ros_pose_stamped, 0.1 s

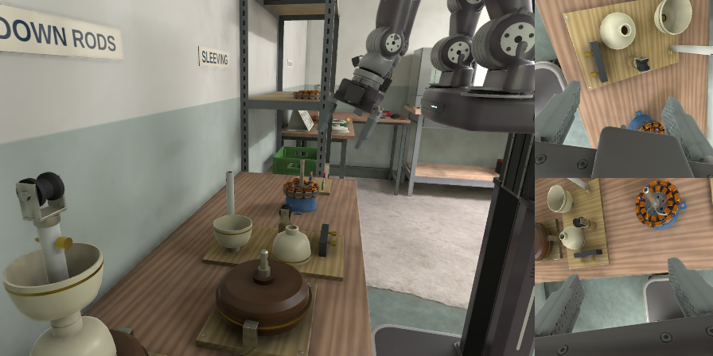R 326 -99 340, 42 36 -84, 5 -93 -37, 94. L 381 208 297, 36 10 -93, 88 -38 30, 94. Base. Camera 380 1027 431, 20 -93 -29, -98 -22 1
right_pose: {position: {x: 0.3264, y: -0.0985, z: 0.3405}, orientation: {x: -0.958, y: 0.016, z: -0.215, w: 0.190}}
right_gripper: {position: 0.0940}
left_pose: {position: {x: 0.3815, y: 0.2080, z: 0.2969}, orientation: {x: 0.811, y: 0.554, z: 0.181, w: 0.062}}
left_gripper: {position: 0.0940}
base: {forward: 0.0000, left: 0.0000, turn_left: 0.000}

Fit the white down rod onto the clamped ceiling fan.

right_pose: {position: {x: 0.3260, y: -0.0984, z: 0.3405}, orientation: {x: -0.958, y: 0.016, z: -0.215, w: 0.190}}
left_pose: {position: {x: 0.3740, y: 0.1865, z: 0.2587}, orientation: {x: 0.921, y: 0.321, z: 0.223, w: 0.006}}
base: {forward: -0.0002, left: 0.0002, turn_left: 0.000}
